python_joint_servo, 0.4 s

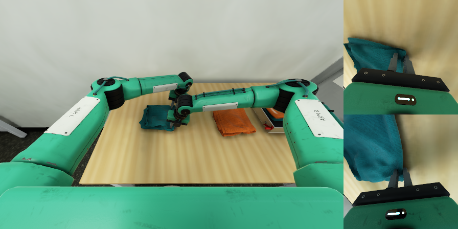R joints 85 27 -104 111 73 -62 92, 509 -9 19, 11 25 -96, -7 -96 -25, 14. L joints 82 1 -99 61 -99 93 58, 660 -14 18, -3 26 -96, -6 -96 -26, 19. Torso joints 592. Base. Head 0 50. Camera 132 -1 578, 64 0 -77, 0 -100 0
right.servo_j([1.480, 0.472, -1.820, 1.930, 1.279, -1.074, 1.613])
right.gripper.move(0.014)
left.servo_j([1.437, 0.020, -1.720, 1.060, -1.721, 1.619, 1.004])
left.gripper.move(0.019)
torso.move(0.592)
base.move(0.000, 0.000, 0.000)
head.move(0.002, 0.874)

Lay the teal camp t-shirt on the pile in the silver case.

right.servo_j([1.479, 0.463, -1.821, 1.923, 1.279, -1.079, 1.615])
right.gripper.move(0.013)
left.servo_j([1.435, 0.022, -1.722, 1.059, -1.722, 1.618, 1.000])
left.gripper.move(0.007)
